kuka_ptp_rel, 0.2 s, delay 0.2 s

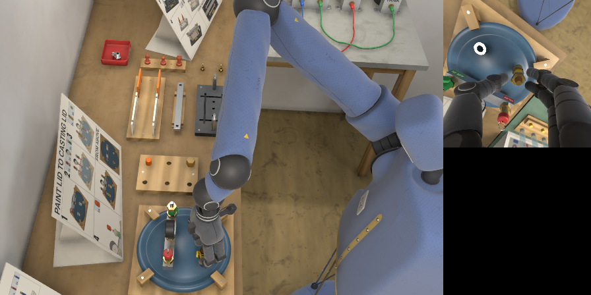R joints 127 8 -107 117 -63 27 71, 555 131 108, 0 0 -100, -63 78 0, 34, tips 0 -29 176, 15 27 178, -15 28 178. Torso joints 499. Base. Camera 467 826 1389, 6 -63 -77, -98 -19 7

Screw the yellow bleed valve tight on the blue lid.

PTP_REL {A1 1.56, A2 -0.51, A3 -1.60, A4 0.15, A5 2.29, A6 0.31, A7 -20.18}
GRIP(34.3)
